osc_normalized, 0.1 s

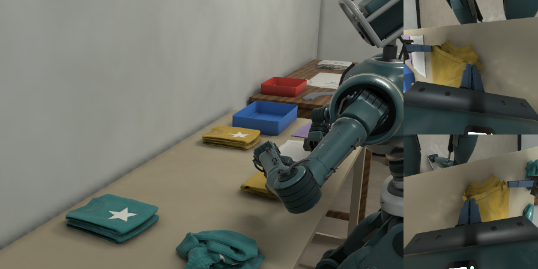R 236 -85 45, -7 65 -75, 6 76 65, 2. L 258 111 43, -19 -63 -76, 9 76 -65, 2. Base. Camera -110 1513 676, 41 -86 -30, -90 -43 0

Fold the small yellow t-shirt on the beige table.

[-0.002, 0.014, -0.004, -0.014, 0.003, -0.012, 0.99, -0.005, -0.011, -0.005, 0.018, 0.001, 0.020, 0.99, 0.000, 0.000, 0.000]
